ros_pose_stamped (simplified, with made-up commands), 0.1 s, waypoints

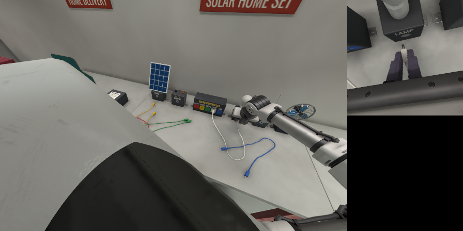R 813 93 52, 45 18 -88, 36 -93 -1, 11. Base. Camera 229 56 546, 51 48 -71, 69 -73 0
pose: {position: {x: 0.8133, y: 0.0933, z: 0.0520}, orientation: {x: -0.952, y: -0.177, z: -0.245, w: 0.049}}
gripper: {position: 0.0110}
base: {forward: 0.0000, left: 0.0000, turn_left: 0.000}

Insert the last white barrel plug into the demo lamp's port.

pose: {position: {x: 0.8233, y: 0.0891, z: 0.0520}, orientation: {x: -0.952, y: -0.177, z: -0.245, w: 0.049}}
gripper: {position: 0.0000}
base: {forward: 0.0001, left: 0.0001, turn_left: 0.000}
